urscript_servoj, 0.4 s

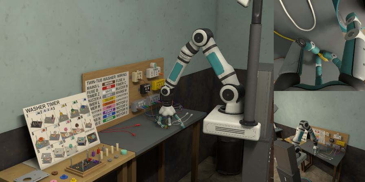R joints 10 27 125 -9 28 -90, 475 -93 0, 1 -7 -100, 4 100 -7, 17, tips 0 -14 130, 99 -32 140, 12 12 131, -13 12 132, -104 -34 137. Torso joints 644. Base. Camera -256 1889 721, 42 -88 -22, -90 -43 0
servoj([0.1814, 0.4636, 2.1834, -0.1540, 0.4800, -1.5770])
rq_move(228)
set_thumb([0.000, -0.014, 0.130])
set_index([0.099, -0.032, 0.140])
set_middle([0.012, 0.012, 0.131])
set_ring([-0.013, 0.012, 0.132])
set_little([-0.104, -0.034, 0.137])
set_torso([0.644])
set_base([0.000, 0.000, 0.0000])

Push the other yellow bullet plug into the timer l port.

servoj([0.1817, 0.4012, 2.1856, -0.1356, 0.5438, -1.5970])
rq_move(226)
set_thumb([0.000, -0.018, 0.133])
set_index([0.110, -0.035, 0.132])
set_middle([0.009, 0.014, 0.133])
set_ring([-0.009, 0.014, 0.133])
set_little([-0.111, -0.036, 0.131])
